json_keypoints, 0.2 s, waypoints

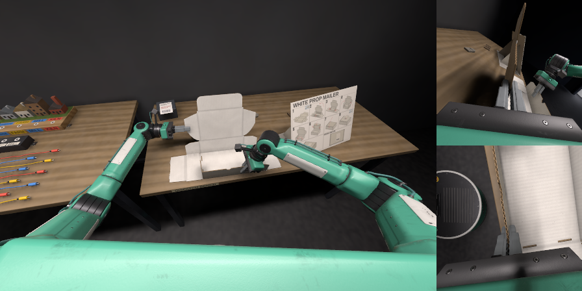R 512 -100 47, 1 33 -94, 98 19 8, 3. L 680 171 143, 19 -98 -4, -90 -19 38, 5. Base. Camera 132 3 663, 65 2 -76, 3 -100 0
{"right": {"points": [510.9, -138.9, 160.2, 501.3, -101.7, 46.0, 523.3, -97.3, 47.8]}, "left": {"points": [658.0, 289.2, 147.7, 668.8, 169.0, 148.2, 691.8, 173.7, 138.4]}, "base": [0.0, 0.0, 0.000]}

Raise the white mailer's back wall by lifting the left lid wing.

{"right": {"points": [521.6, -134.1, 158.7, 505.1, -99.6, 44.6, 524.9, -95.5, 44.7]}, "left": {"points": [671.1, 291.1, 140.7, 672.7, 169.0, 147.9, 713.8, 177.5, 125.1]}, "base": [0.1, 0.0, 0.000]}
